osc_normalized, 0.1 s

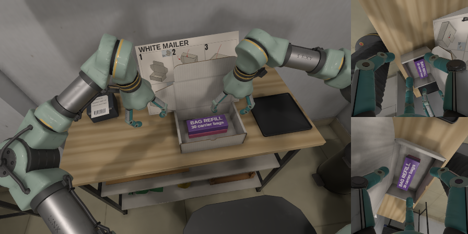R 528 -69 172, 14 10 -99, -97 19 -12, 94, tips 0 -56 147, 47 28 146, -47 27 147. L 497 204 229, 13 -10 -99, 98 19 11, 70, tips 0 43 147, 37 -21 147, -37 -21 147. Base. Camera 118 131 695, 60 -2 -80, -14 -99 -8

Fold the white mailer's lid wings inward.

[0.023, -0.112, 0.092, 0.049, -0.067, -0.082, -0.33, 0.000, 0.000, 0.000, 0.000, 0.000, 0.000, 0.000, 0.000, 0.000, 0.066, -0.043, 0.014, -0.049, -0.051, 0.081, 0.02, 0.000, 0.000, 0.000, 0.000, 0.000, 0.000, 0.000, 0.000, 0.000, 0.000, 0.000, 0.000]
